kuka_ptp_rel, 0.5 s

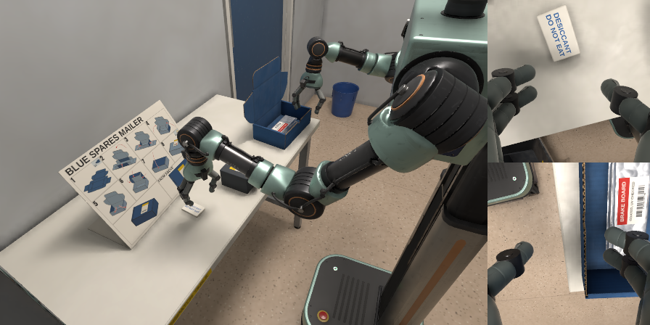R joints 1 47 115 59 -102 31, 410 -356 135, 3 17 -98, 99 -17 0, 68, tips 0 -43 145, 12 42 147, -12 42 147. L joints 28 -5 83 -4 -105 62, 582 205 99, 12 -1 -99, -48 -87 -5, 62, tips 0 40 145, 12 -39 147, -12 -39 147. Torso joints 761. Base. Camera 155 699 750, 36 -67 -64, -90 -43 -6

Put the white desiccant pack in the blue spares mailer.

R: PTP_REL {A1 -0.04, A2 0.05, A3 0.07, A4 0.03, A5 0.03, A6 0.05}
R: GRIP(68.4)
L: PTP_REL {A1 8.25, A2 -0.93, A3 -16.76, A4 -1.73, A5 4.10, A6 15.72}
L: GRIP(61.9)
